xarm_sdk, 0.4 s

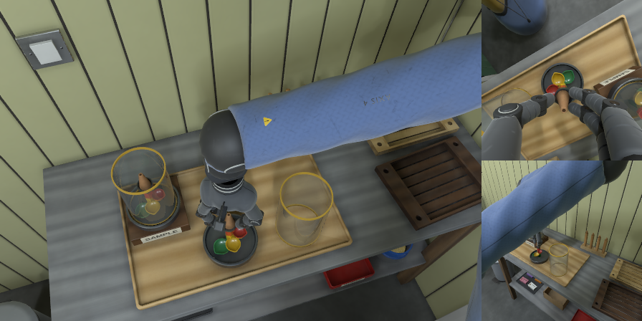R 449 -643 148, 1 -1 -100, 100 -2 1, 24, tips 0 -24 177, 15 22 178, -15 23 178. Base. Camera 332 -295 982, 13 -51 -85, -97 -23 -1
arm.set_servo_cartesian([449.4, -643.4, 148.2, 179.3, 0.4, 88.6])
arm.set_gripper_position(135)
arm.move_thumb(0.0, -24.0, 176.7)
arm.move_index(15.2, 22.2, 178.0)
arm.move_middle(-15.2, 23.1, 178.1)
base.move(0.0, 0.0, 0.0)

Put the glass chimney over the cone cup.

arm.set_servo_cartesian([449.9, -643.3, 157.4, 179.3, 0.4, 88.6])
arm.set_gripper_position(142)
arm.move_thumb(0.0, -24.8, 176.6)
arm.move_index(15.2, 23.6, 178.0)
arm.move_middle(-15.2, 24.1, 178.1)
